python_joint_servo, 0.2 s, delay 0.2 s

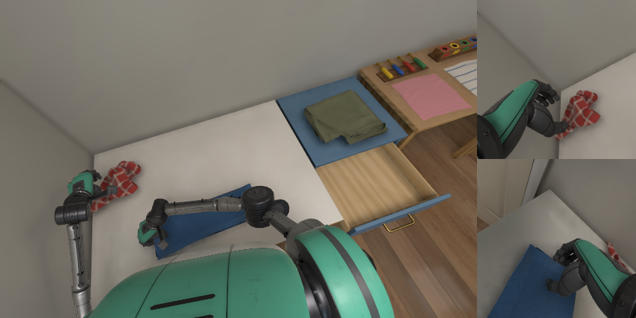R joints 58 -10 -85 63 66 -54 -24, 351 251 817, 1 -9 -100, -6 99 -9, 44, tips 15 17 124, 21 75 125, 4 76 125, -13 77 122, -28 79 109. L joints 13 37 4 119 19 -72 25, 535 354 1024, 33 8 -94, -92 -19 -34, 47, tips 15 -16 125, 21 -77 125, 4 -78 125, -13 -78 122, -28 -80 109. Torso joints 312. Base. Camera 50 -70 1714, 51 -9 -86, -31 -95 -9
right.servo_j([1.015, -0.176, -1.492, 1.108, 1.160, -0.941, -0.414])
right.gripper.move(0.044)
right.move_thumb(0.015, 0.017, 0.124)
right.move_index(0.021, 0.075, 0.125)
right.move_middle(0.004, 0.076, 0.125)
right.move_ring(-0.013, 0.077, 0.122)
right.move_little(-0.028, 0.079, 0.109)
left.servo_j([0.220, 0.638, 0.065, 2.074, 0.325, -1.263, 0.432])
left.gripper.move(0.047)
left.move_thumb(0.015, -0.016, 0.125)
left.move_index(0.021, -0.077, 0.125)
left.move_middle(0.004, -0.078, 0.125)
left.move_ring(-0.013, -0.078, 0.122)
left.move_little(-0.028, -0.080, 0.109)
torso.move(0.312)
base.move(0.000, 0.000, 0.000)

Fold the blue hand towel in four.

right.servo_j([1.013, -0.177, -1.494, 1.101, 1.161, -0.939, -0.418])
right.gripper.move(0.033)
right.move_thumb(0.015, 0.023, 0.125)
right.move_index(0.021, 0.070, 0.125)
right.move_middle(0.004, 0.071, 0.125)
right.move_ring(-0.013, 0.072, 0.122)
right.move_little(-0.028, 0.074, 0.109)
left.servo_j([0.221, 0.638, 0.064, 2.072, 0.325, -1.262, 0.431])
left.move_middle(0.004, -0.078, 0.126)
left.move_ring(-0.013, -0.077, 0.122)
left.move_little(-0.028, -0.080, 0.110)
